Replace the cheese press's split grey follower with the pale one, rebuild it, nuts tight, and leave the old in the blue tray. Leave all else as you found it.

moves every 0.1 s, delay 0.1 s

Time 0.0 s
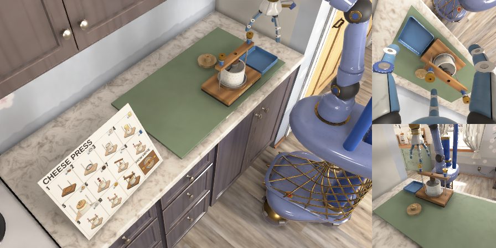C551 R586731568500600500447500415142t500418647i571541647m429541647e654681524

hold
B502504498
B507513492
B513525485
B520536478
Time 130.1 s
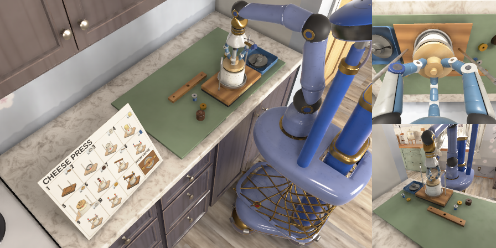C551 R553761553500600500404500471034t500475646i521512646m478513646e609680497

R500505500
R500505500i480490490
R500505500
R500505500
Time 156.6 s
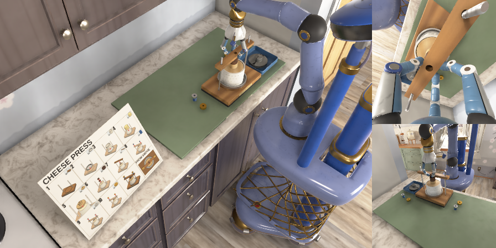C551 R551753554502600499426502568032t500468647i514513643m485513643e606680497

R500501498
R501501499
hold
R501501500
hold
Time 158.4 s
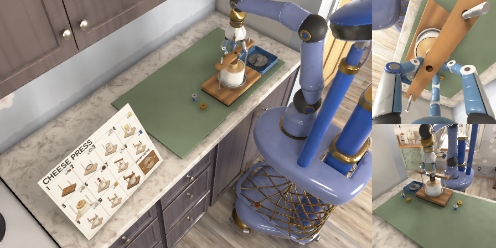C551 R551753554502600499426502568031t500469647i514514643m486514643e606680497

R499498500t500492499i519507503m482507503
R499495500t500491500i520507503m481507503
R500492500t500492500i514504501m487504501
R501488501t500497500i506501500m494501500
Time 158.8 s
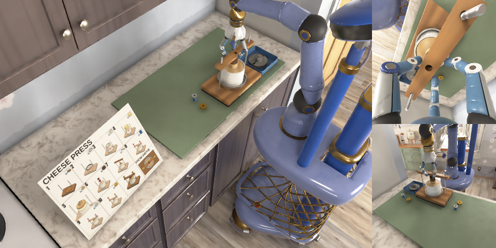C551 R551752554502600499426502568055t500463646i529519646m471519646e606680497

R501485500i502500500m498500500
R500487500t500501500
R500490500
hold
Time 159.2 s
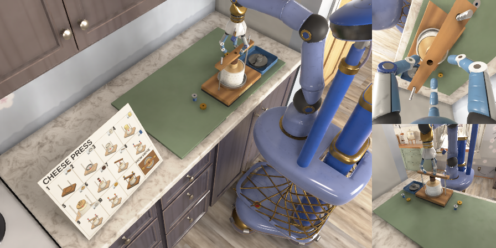C551 R551746554501600499426502568065t500460646i535520646m465520646e607680497

hold
R500500500
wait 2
R500493500
R502485502500498500500t500502500i498499500m502499500
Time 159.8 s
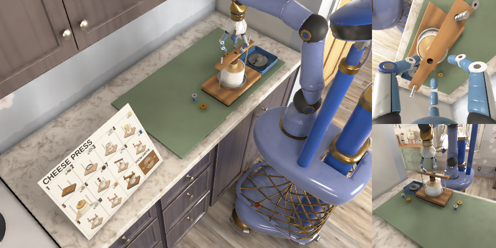C551 R551745554502600499426502568065t500460646i535520646m465520646e607680497

R509477508500490500500t500508500i493496500m507496500
R517473517500480501500t500511500i490494500m510494500
R527477527500468501500t500511500i490494500m510494500
R534485533500459500500t500510500i491494500m510494500
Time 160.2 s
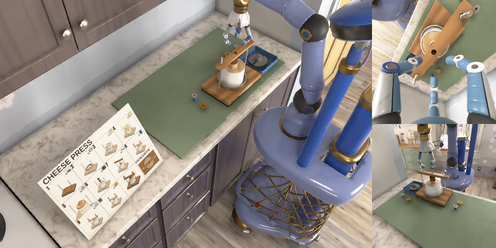C551 R555736558501600499417501556052t500467646i529517646m470517646e608680497

R532496531501454500500t500503499i496497499m504497499
R526505525501455500500t500501500i499500500m501499500
R516510515501464500500i499500500m501500500
R506511506501474500500t500505499i494497498m506497498
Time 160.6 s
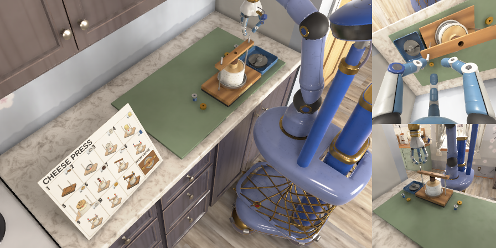C551 R568734570501600500400501496035t500475646i522512646m478512646e608680500

R501508501500486500500t500501500i499499500m501500500
R500504500500494500500t500502499i498499499m502499499
R500502500t500505499i493496498m507496498
R500501500500500501500t500500501i499500500m500500501
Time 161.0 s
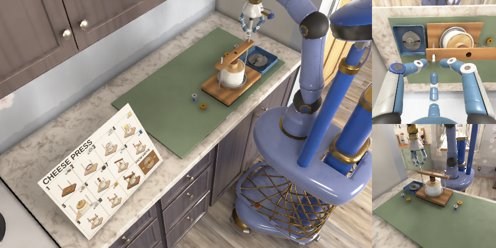C551 R569737572501600500404501471030t500477646i520511646m480511646e609680501

Rt500504499i495497498m505497498
Rt500497501i504502502m496502502
Rt500498501
hold
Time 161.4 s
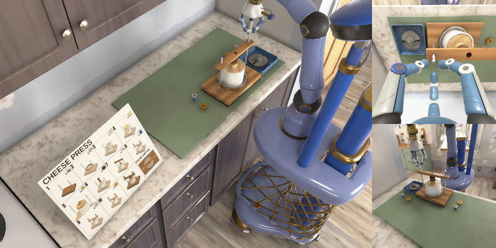C551 R569737572500600500404500471022t500480645i516509644m484509645e609680501

Rt500501501i499500501m501499501
R501503500t500505500i496498500m504498500
R501507499t500505500i496498500
R501510500t500506500i496497500m505497500
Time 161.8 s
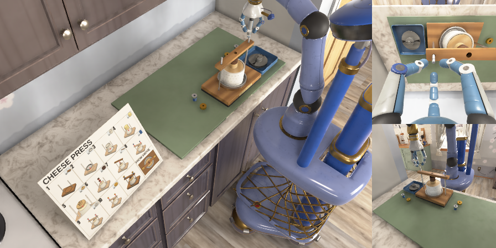C551 R570738572500600500404500471026t500479647i518510647m482510647e609680501

R500512500t500502499i498499499m503498499
R500512500t500506497i493496496m508496496
R500512499t500501499i499499499m502499499
R500510500t500505499i495497498m505497498
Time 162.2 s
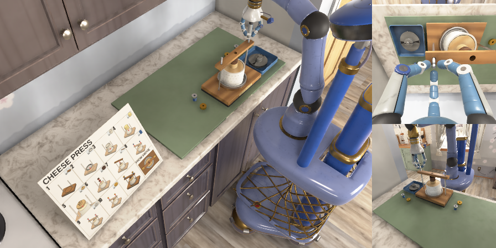C551 R570743572500600500404500471014t500485646i513508645m487507645e610680501

R500508500t500508497i491495496m509495496
R500504500t500510496i488493494m511493494
Rt500505498i494496497m505497497
Rt500503499i496497498m502499499
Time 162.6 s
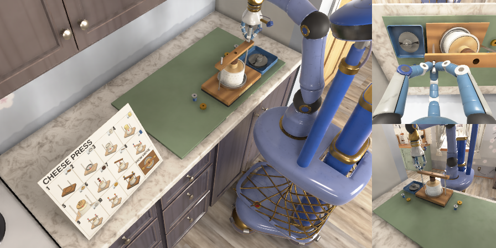C551 R570746572500600500404500471003t500489644i508505643m494504643e610680501

R500501500t500502499i498498499m501500500
Rt500501500i500499500m498501501
R500503500t500499500i501499500m498501501
R500506500i502500501m497501501
R500506500t500499500m498501501
R500505500t500501500i500500501m500500501
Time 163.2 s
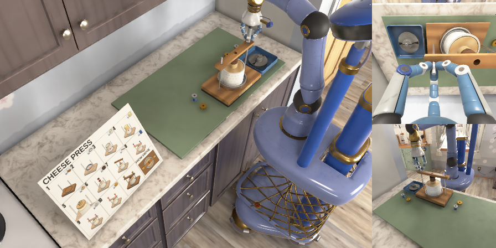C551 R570747572500600500404500471007t500488645i510505644m491505644e610680501

R500505500i498499500m501499500
R500505500t500502500i497499499m502499499
R499503500i498499499m501500500
Ri499500500
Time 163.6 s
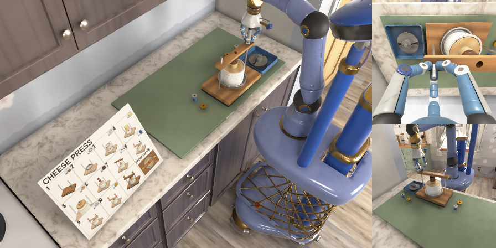C551 R570750572500600500404500471006t500488645i510505645m492505644e609680501

R500501500t500501500m499500501
Ri501500501m499501501
Rt500501500m498501501
Rt500499500i501500500
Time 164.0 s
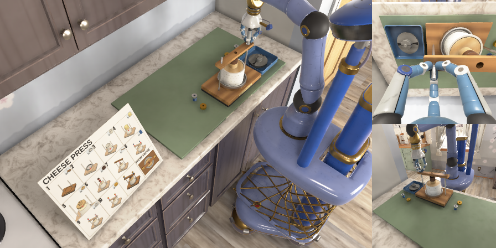C551 R570750572500600500404500471006t500488646i510506645m492505645e609680501

R499499500i501501500m498501501
R500493500t500493501i506504501m493504502
R499486500500501500500t500482502i516510502m483510502
R496476497500510500500t500475501i522513501m477513501
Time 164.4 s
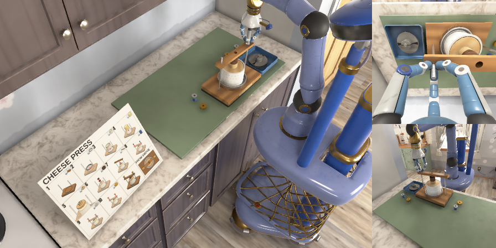C551 R570749572500600500404500471011t500486646i512507646m489506646e609680501

R491469492500520499500t500480500i518511500m481511500
R480473482500532499500t500489499
R470482473499542500500
R465492469499546500500i502501500
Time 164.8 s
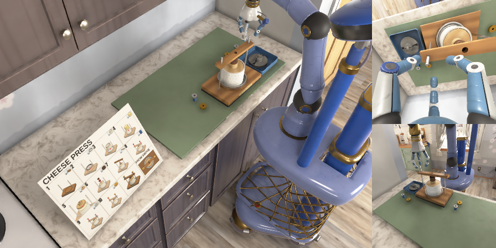C551 R565738568500600501400500498061t500461647i532519647m467519647e610680500

R467499470499545500500
R477505480500536500500
R488507489500526500500
R496506496499514501500
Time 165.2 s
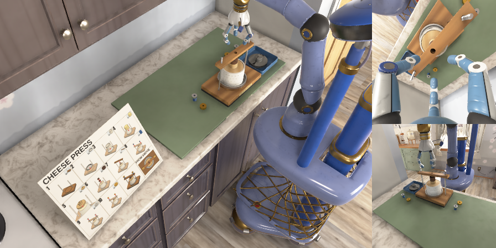C551 R552737557501600501418500557064t500460647i534520647m466520647e608680497

R498503498499506501500
hold
R500500500
hold
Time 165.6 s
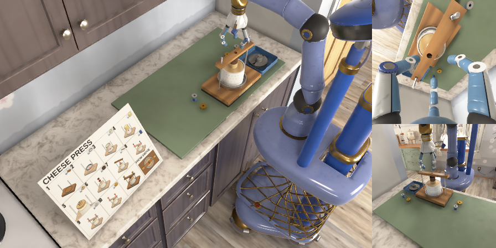C551 R551738555500600500427500568064t500460647i534520647m465520647e608680497

hold
R501504500
R501509500
R501510500
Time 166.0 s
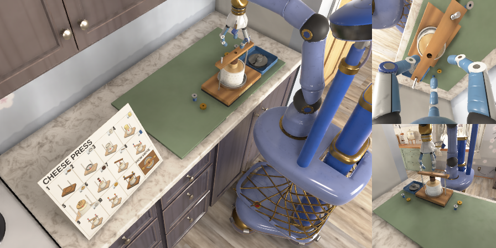C551 R551739555500600500427500568064t500460647i534520647m465520647e608680497

R501509500
R500506500
R500503500
hold
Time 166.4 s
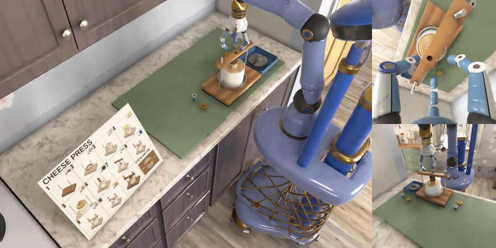C551 R551743555500600500426500568064t500460647i534520647m465520647e608680497

hold
hold
R500504499
R499509499
R499515500
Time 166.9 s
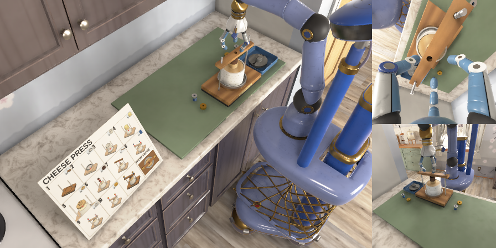C551 R551744555500600500426500568064t500460647i534520647m465520647e609680497

R500520500t500502500i498499500m502499500
R500517500t500504499i495497499m505497499
R500511500t500502500i499499500m502499500
R500506500
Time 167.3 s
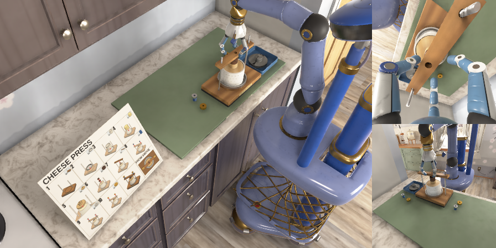C551 R551751555500600500426500568060t500462647i533519647m467519647e608680497

hold
hold
Rt500503500i498498500m503498500
Rt500509500i493496500m508495500
Rt500507500i495497500m505497500
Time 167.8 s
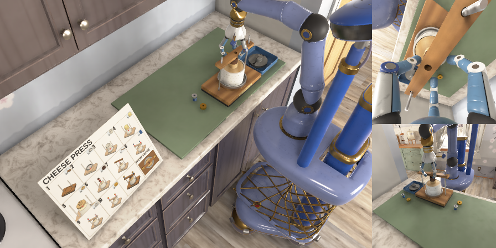C551 R551753555500600500426500568058t500463647i532519647m468518647e608680497

Rt500503499i496498499m504498499
Rt500506497i493496497m507496497
Rt500511496i488493495m512493495
Rm510494495
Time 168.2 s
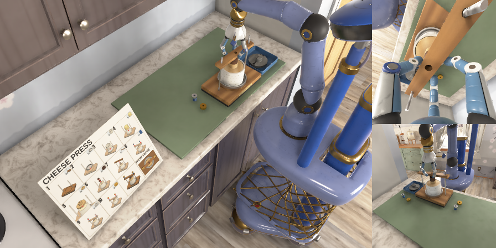C551 R551753555500600500426500568046t500466647i526515646m475514646e608680497

Rt500514496i490494496m510494496
Rt500515496
Ri494495498
Rt500514496
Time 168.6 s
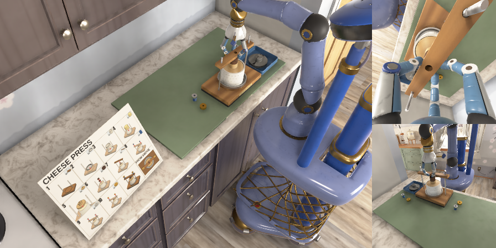C551 R551753555500600500426500568033t500467646i517512643m484512643e608680497

hold
hold
R500493500
R501484499
R500470500
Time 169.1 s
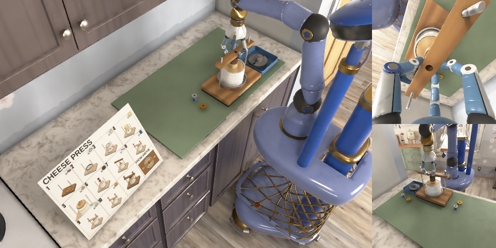C551 R551751555500600500426500568032t500468646i515513643m485513643e608680497

R500460500
R498458500
R494465500e488502499
R483480500e479504500
